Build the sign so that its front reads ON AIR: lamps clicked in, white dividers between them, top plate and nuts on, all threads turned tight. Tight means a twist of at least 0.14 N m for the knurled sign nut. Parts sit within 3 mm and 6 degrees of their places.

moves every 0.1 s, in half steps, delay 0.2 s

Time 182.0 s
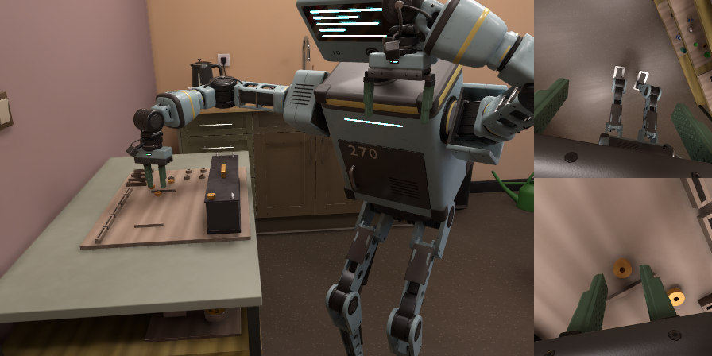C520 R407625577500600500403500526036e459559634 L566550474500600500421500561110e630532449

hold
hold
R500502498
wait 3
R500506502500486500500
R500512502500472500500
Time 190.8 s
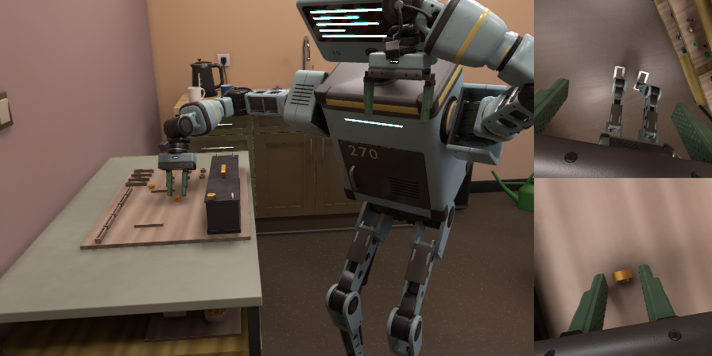C520 R425628565499594466400500503034e466568649 L566550474500600500421500561110e630532449

R500496498569500498500
R500494500569500498500
R500494500569500498500
R500496498569500498500
R500496498567500497500
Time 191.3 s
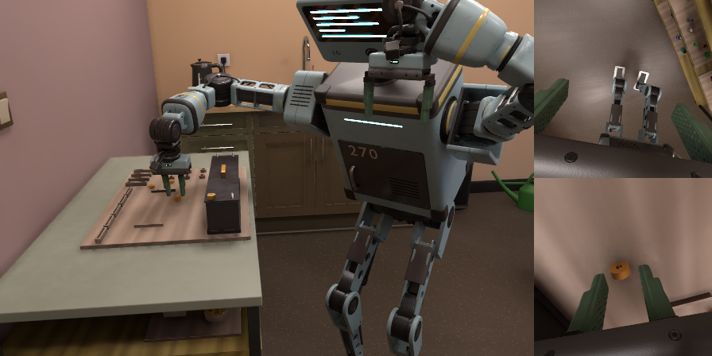C520 R425626565502595530400501504034e455553617 L566550474500600500421500561110e630532449

R500496498559500498500
R500496498547498499500
R500498498526498500500
R500498498508500501500
hold
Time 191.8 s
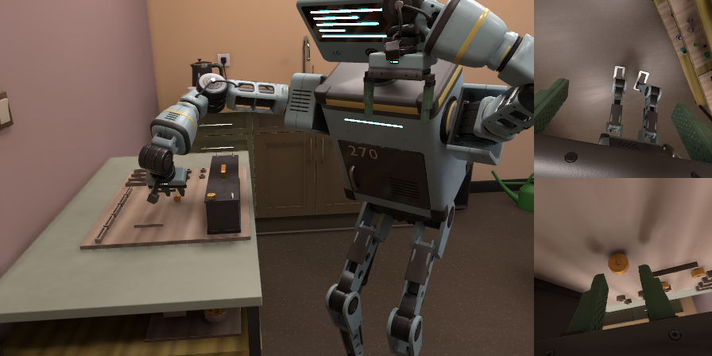C520 R425626564503571570400501503034e455553589 L566550474500600500421500561110e630532449

R500500502
R500504500
R502512502
R504520503
R502524502
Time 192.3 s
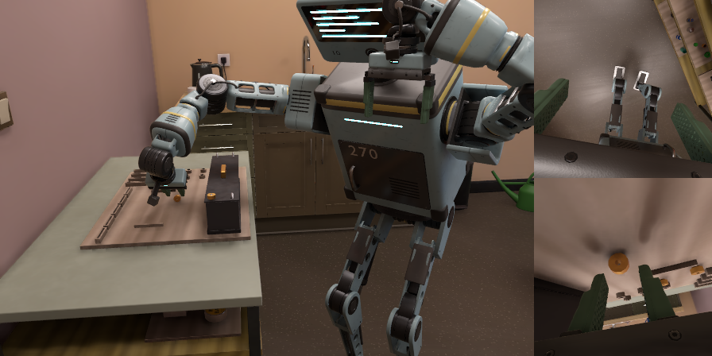C520 R425626564503571570400500504034e455554588 L566550474500600500421500561110e630532449

R500522500500500500466
R500514500
hold
hold
R500502500498498500500
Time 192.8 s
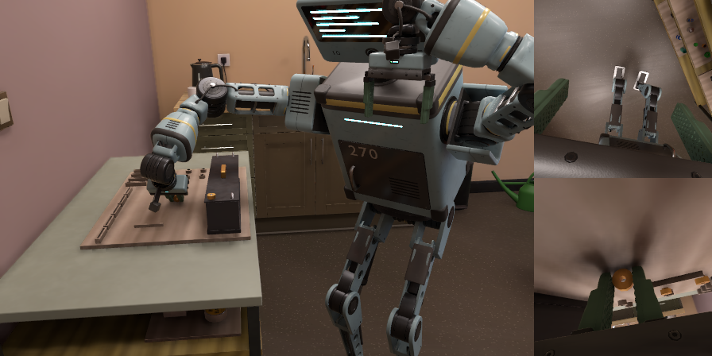C520 R426631564503571570400500504021e454556588 L566550474500600500421500561110e630532449

R500496500486498500500
R500490500472500500500
R500490502454500500500
R500494500441500502500
R502498500435500501500
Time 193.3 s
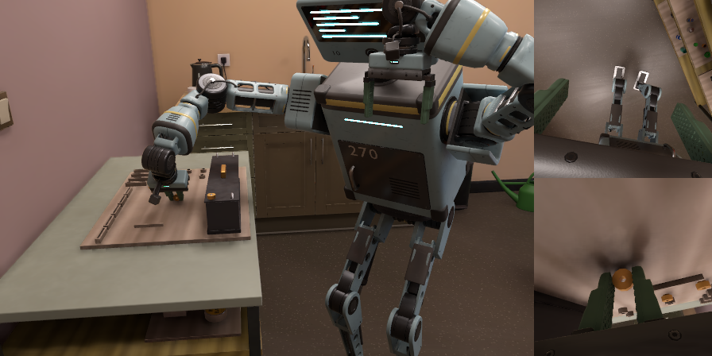C520 R425629565502584555400500503021e454552600 L566550474500600500421500561110e630532449

R500500500435500501500
R500500500435500501500
R500500498435500503500
R500500498435500501500
R500500500435500501500
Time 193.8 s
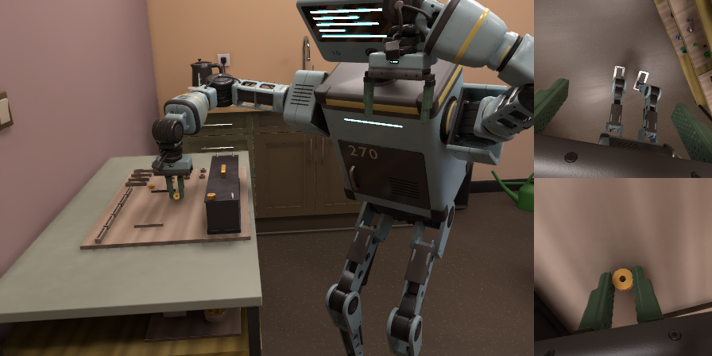C520 R425629565500600497400500503021e459559635 L566550474500600500421500561110e630532449

R500500500435500501500
R500500500437500501500e556552577
R500502500441500502500
R500504500445500502500
R500508502464500501500
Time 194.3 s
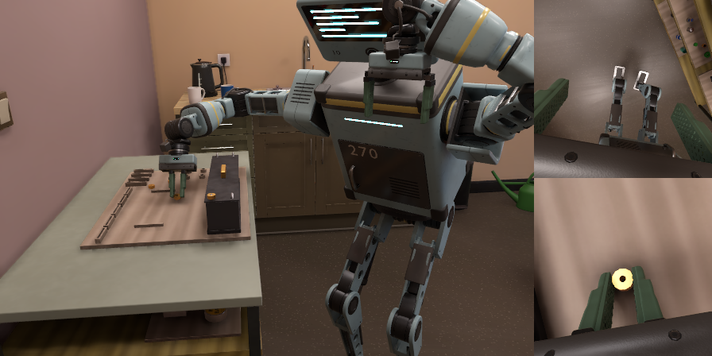C520 R425628565499581442400500502021e473574657 L566550474500600500421500561110e630531449

R498510502486500500515
R500508500
R500504500500500500500
R500502500
R500500500502500500500
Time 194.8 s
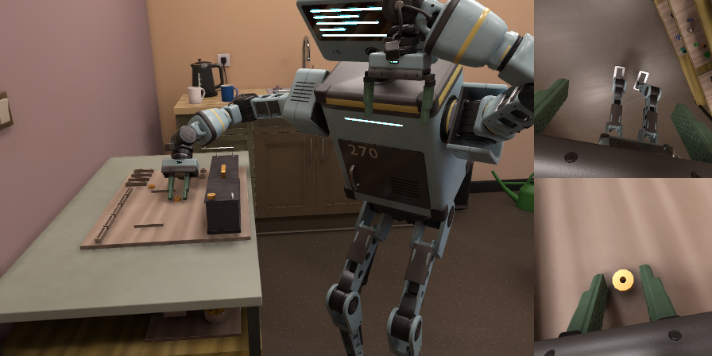C520 R425630565498570429400500503036e477579661 L566550474500600500421500561110e630531449

R500492500512500500500
R500484498526500500500
R500486498545500498500
R500490500559500498500
R500490502565500499500
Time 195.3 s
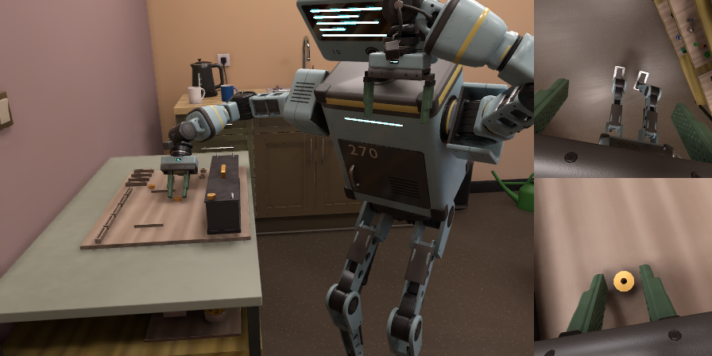C520 R425628565499582443400500503036e473574657 L566550474500600500421500561110e630531449

R500490502565502499500
R500488502559502498500
R500488502549500499500e464460426
R500494502529500498500
R502498502510500499500
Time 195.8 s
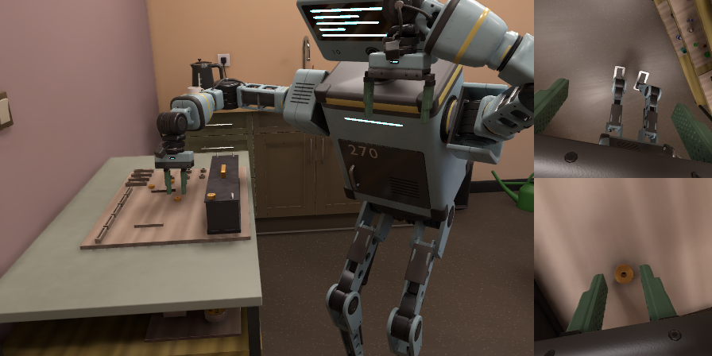C520 R425625565500600495400500503036e460560637 L566550474500600500421500561110e630531449

hold
R500500500
R500504498500502500500
R500514500500514498500
R500526502500524498500
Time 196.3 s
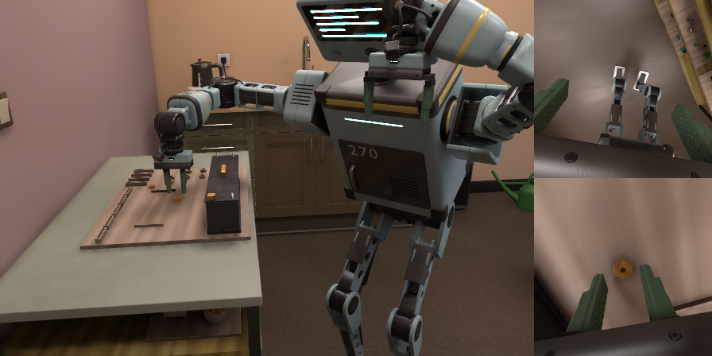C520 R425625565500600500400500504036e459559635 L566550474500600500421500561110e630531449

R500530502500520500500
R500526500500510500465
R500516500
hold
hold
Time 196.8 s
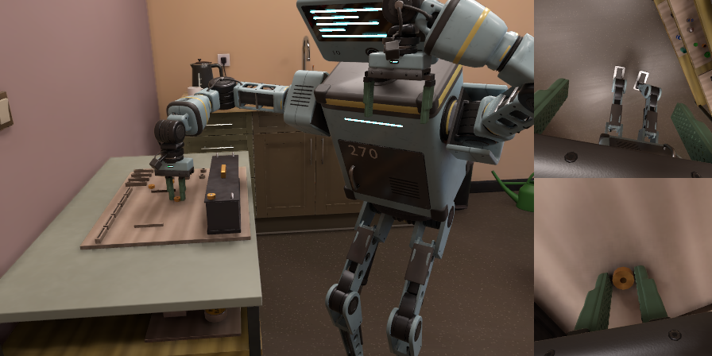C520 R425631565501600500402501517021e458560633 L566550474500600500421500561110e630531449

R500500500
R500486500500498500500
R505468497498492500500
R516452484498472500500
R528444472500450500500
R536444459500432500500
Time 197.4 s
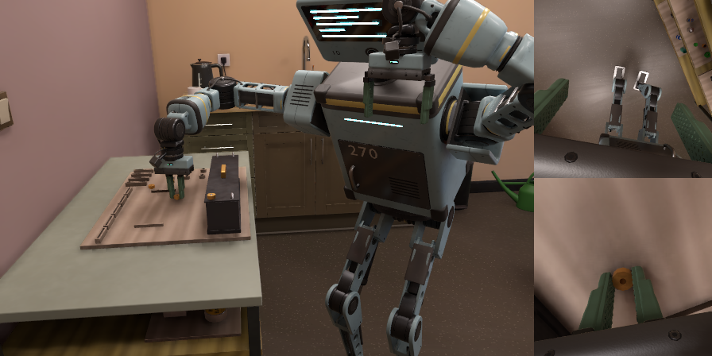C520 R426627565501600499401501512020e459559634 L566550474500600500421500561110e630532449

R541446453500420500500e493482477
R543448452500416502500
R545452452500418500500
R545450452500418500500
R545448452500416500500
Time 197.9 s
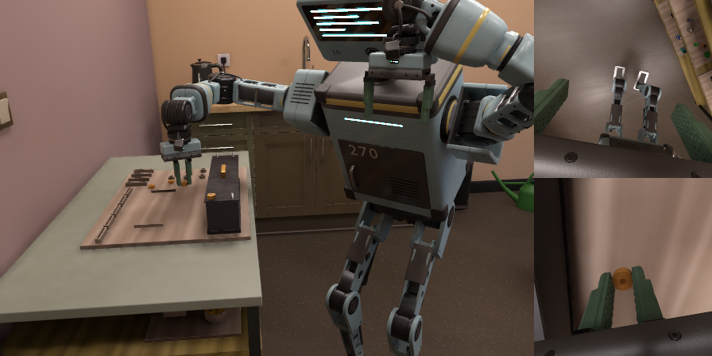C520 R437612553500600499416500446020e457553628 L566550474500600500421500561110e630531449

R543448452500416500500
R545452454500416500500e496476457
R545462454500418500500e496484459
R543476454500420500500
R543488454500418500500
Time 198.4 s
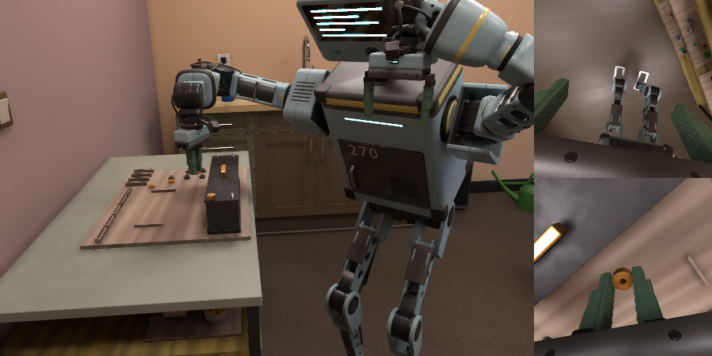C520 R449599541500600500479500402020e456546617 L566550474500600500421500561110e630531449

R543496452498416500500
R543500452498418500500
R543500452500418500500
R543500454500418500500e501496452
R545500454500416500500e501502450
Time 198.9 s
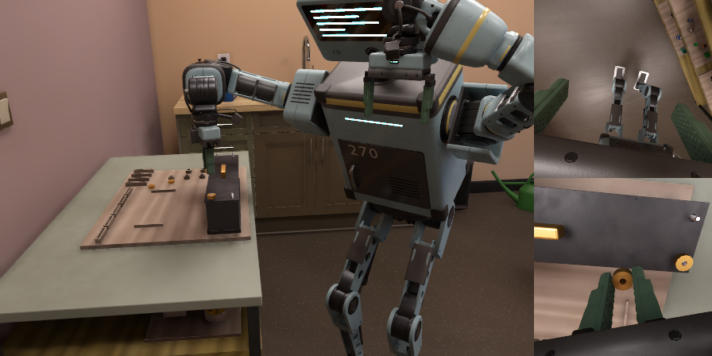C520 R461596528500600500553499415020e456541604 L566550474500600500421500561110e630531449

R545502454500416500500
R543500454500420500500
R536498461498432500500
R526500471498450500500
R514500486500472500500
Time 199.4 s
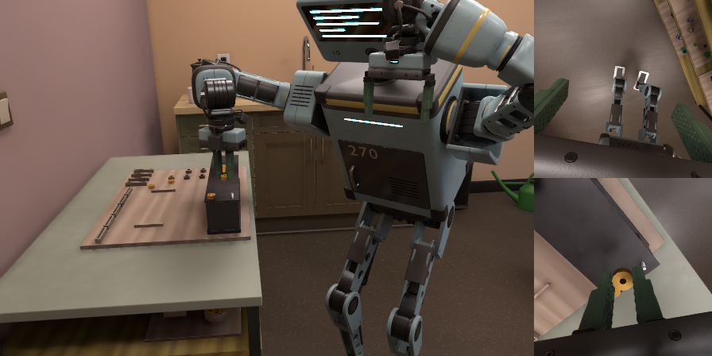C520 R473597515500600500597500475020e457540591 L566550474500600500421500561110e630532449

hold
hold
R500500500
R500504500
R500518500
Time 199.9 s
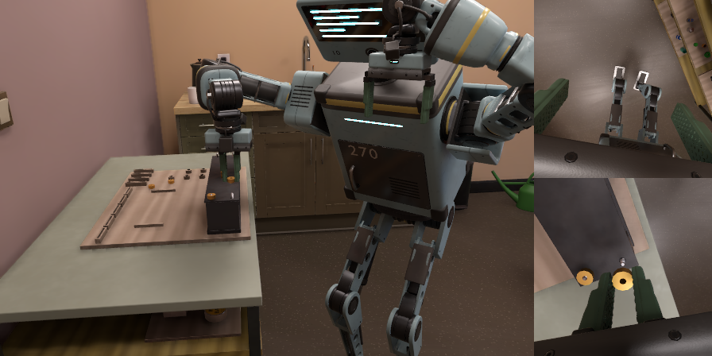C520 R476596513500600500600500493020e458540588 L566550474500600500421500561110e630532449

R500532502
R498532502500498500500
R498526500e494518501
R500520500
R500518500
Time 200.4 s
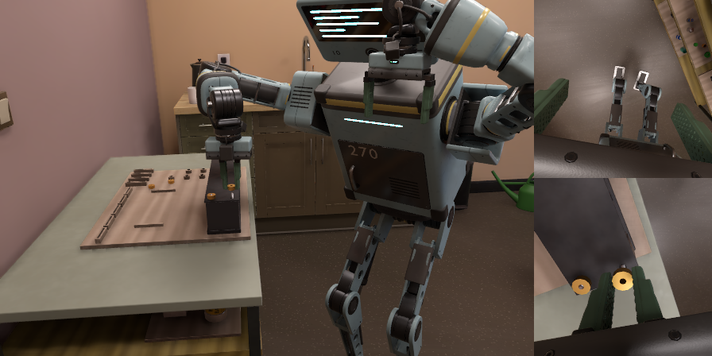C520 R475603513501600500600499494020e457543588 L566550474500600500421500561110e630531449

R500518500
R500516500500508500500
R500508500500544500500
R500506500500584500500
R500506500500604500500e502494500
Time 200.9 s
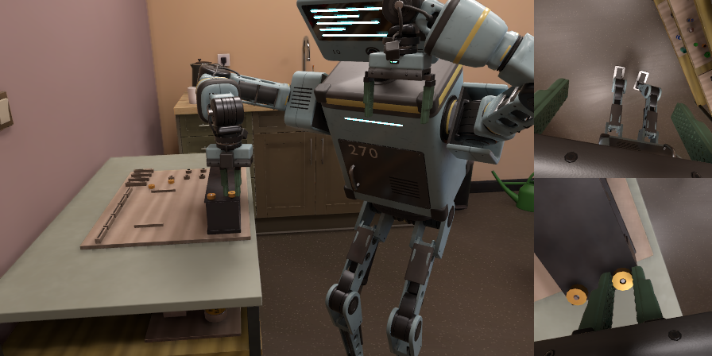C520 R475606513500600500598500480020e457544588 L566550474500600500421500561110e630531449

R500506500500608500500
R500506500500608500500
R500506500500610500500
R500506500500610498500e502492500
R500504500498608498500
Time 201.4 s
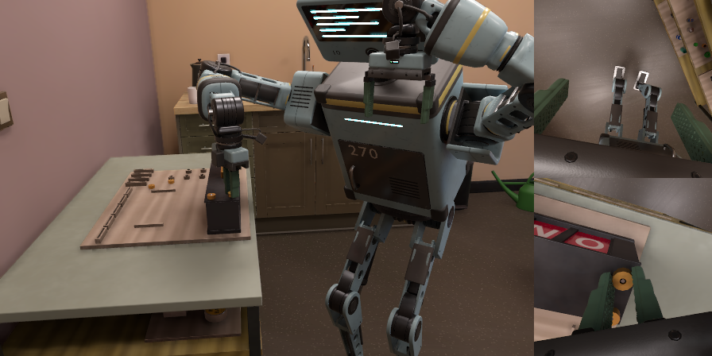C520 R475607513500600500538500407020e458541587 L566550474500600500421500561110e630532449

R500504500500608500500
R500504500500608500500
R500504500500608498500e502494502
R500504500500608498500
R500504500500608500500
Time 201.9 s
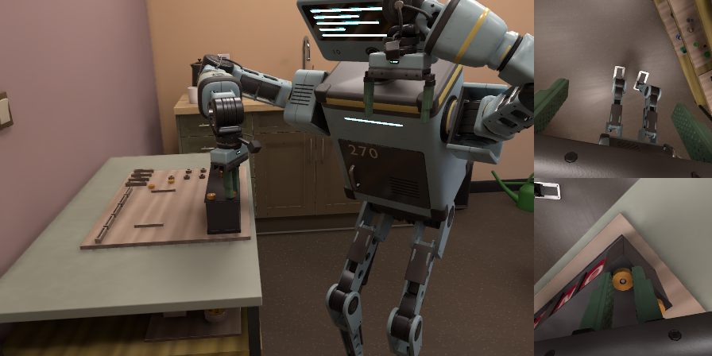C520 R475607513500600500442500419020e459538587 L566550474500600500421500561110e630531449

R500504500500608500500
R500504500500608498500
R500504500500608498500e506488497
R500504500500608498500
R500504500500608498500
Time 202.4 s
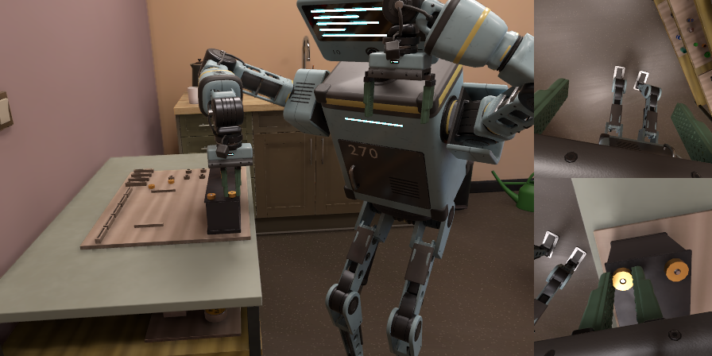C520 R475607513500600500400500505020e461533587 L566550474500600500421500561110e630532449

R500504500500608500500
R500504500500608500500
R500504500500606498500e509484495
R500504500500604498500e502496500
R500504500500604500500e498504502
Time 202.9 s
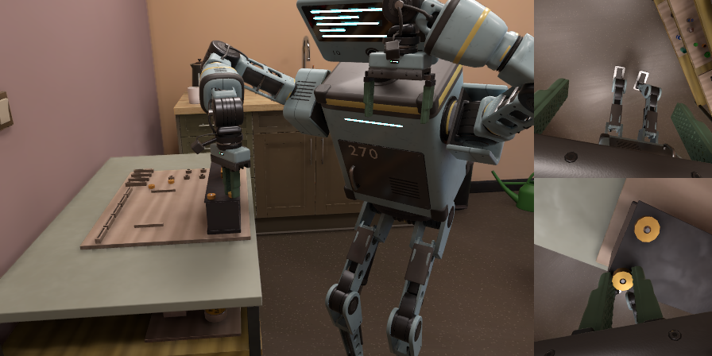C520 R475607513500600500450500587020e464528585 L566550474500600500421500561110e630531449

R500504500498602500500
R500504500498604498500e496506501
R500504500500604498500
R500504500500604498500e506490497
R500504500500606500510
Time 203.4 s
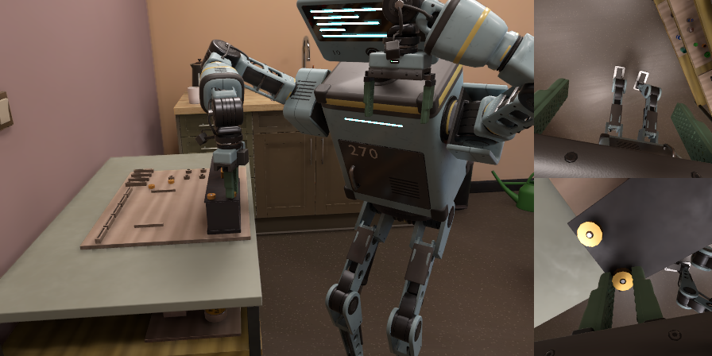C520 R475607513500600500542500591020e464528585 L566550474500600500421500561110e630531449

R500504500500576500507
hold
R500500500500474500500e483526508
R500500500500424500500e468554512
R498500500500396500500e472550514
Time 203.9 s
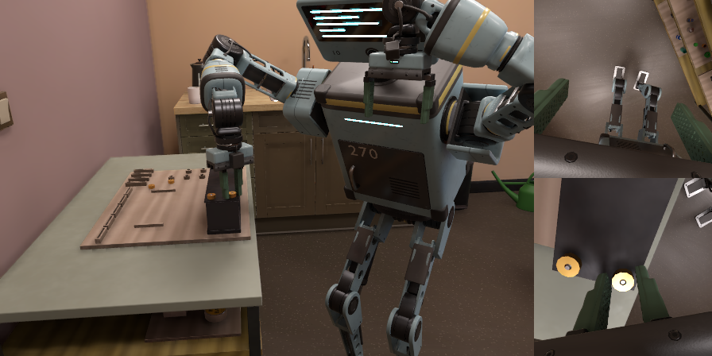C520 R476607512500600500577500564027e464527585 L566550474500600500421500561110e630531449

R498500500500388500500
R500498500500388500500e489524505
R500498500500388502500
R500502500500388502500
R500500500500390500500e494514503
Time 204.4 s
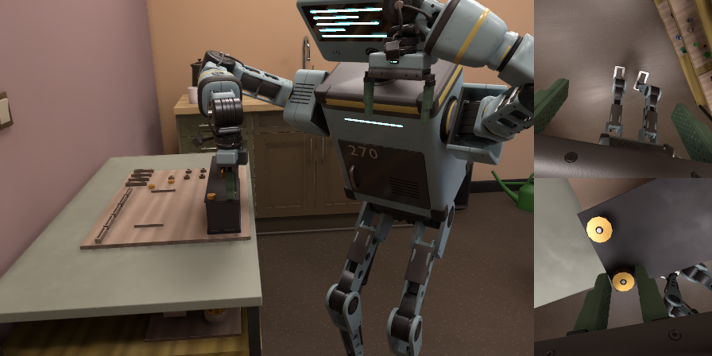C520 R475607512500600500486500599027e460536587 L566550474500600500421500561110e630532449

R500500500500390500500
R500500500500390500500e494516501
R502500500500388500500
R500500500500388502500e494518503
R500500500500388502500
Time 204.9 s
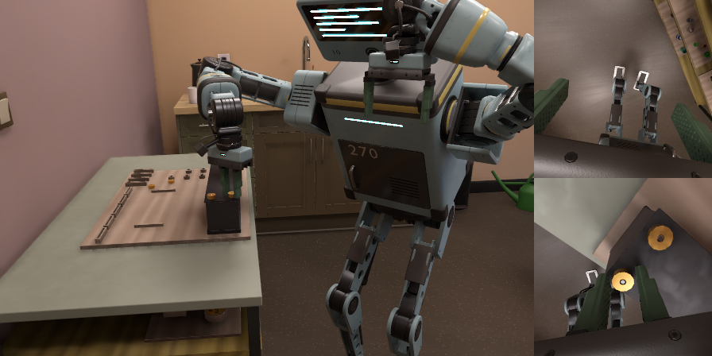C520 R475607512501600499407501538027e458540588 L566550474500600500421500561110e630531449

R500502500500388500500
R500500500500388500500
R500500500500390502500e496514499
R500500500500388502500
R500500500500386500500
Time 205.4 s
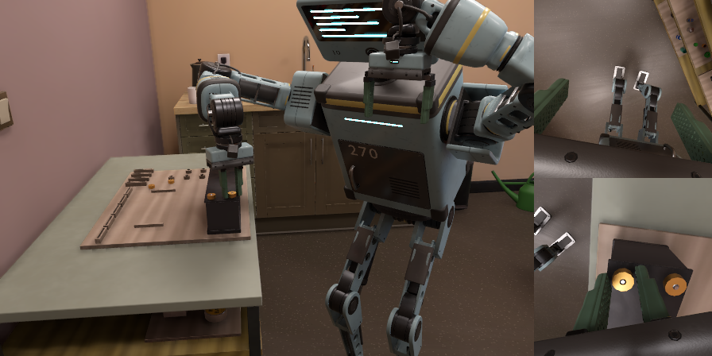C520 R475607513500600499421500439027e457544588 L566550474500600500421500561110e630531449

R500500500500388500500e496516499
R500500500500390502500
R500500500500422502500
R500500500500466500500
R500500500
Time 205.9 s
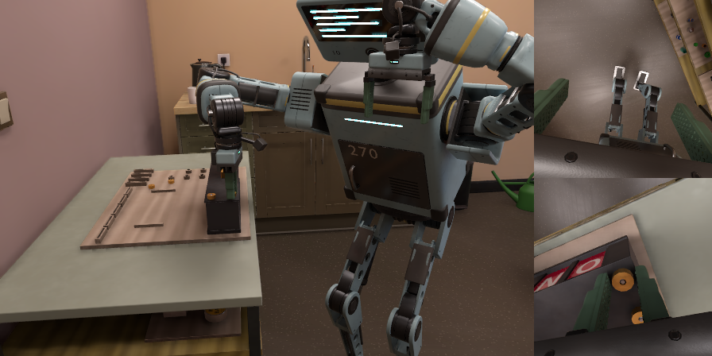C520 R475607513500600499504499400027e456546588 L566550474500600500421500561110e630532449

R500500500500500500473
hold
hold
hold
R500500500500502500500
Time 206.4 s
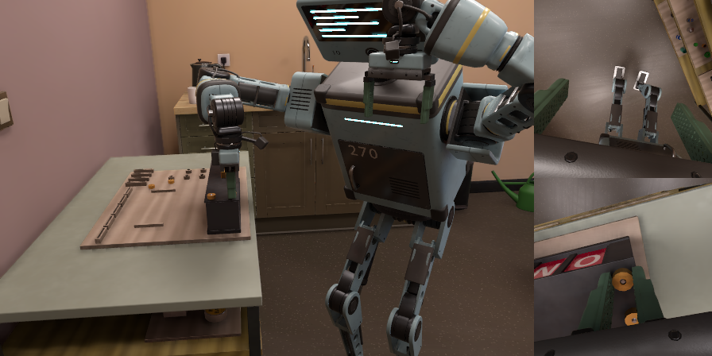C520 R475607513501600500508500400021e456546588 L566550474500600500421500561110e630532449

R500500500500534500500
R500500500500578500500e500498502
R500500500500604500500
R500500500500610500500
R500500500500612498500
R500500500500614498500e502494500
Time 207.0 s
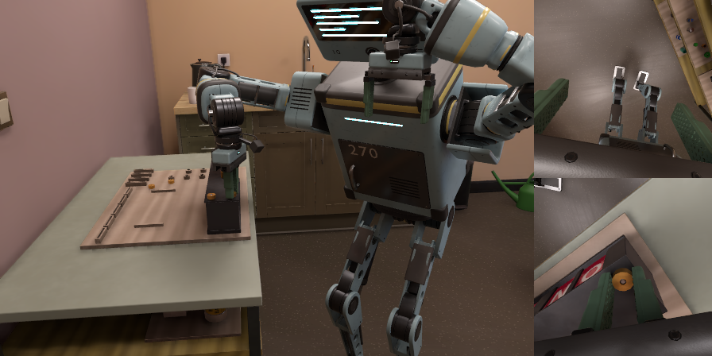C520 R475607513500600500451500413021e457544588 L566550474500600500421500561110e630531449

R500500500500614498500
R500500500500610498500
R500500500500610500500
R500500500500612498500e505488497
R500500500500614498500
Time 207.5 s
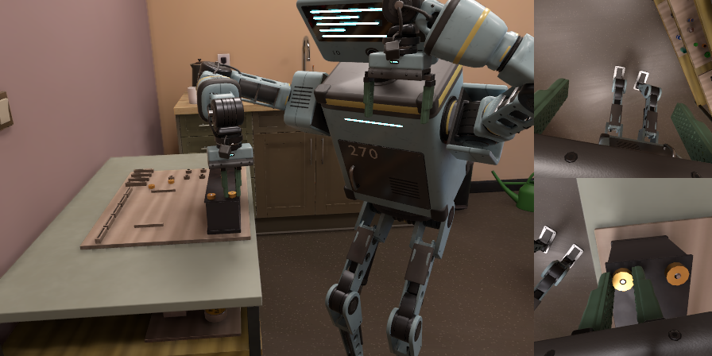C520 R475607513500600500400500498021e458541588 L566550474500600500421500561110e630532449

R500500500500612498500e504488501
R500500500500612500500
R500500500500612500500e504488501
R500500500500612500500
R500500500498612500500
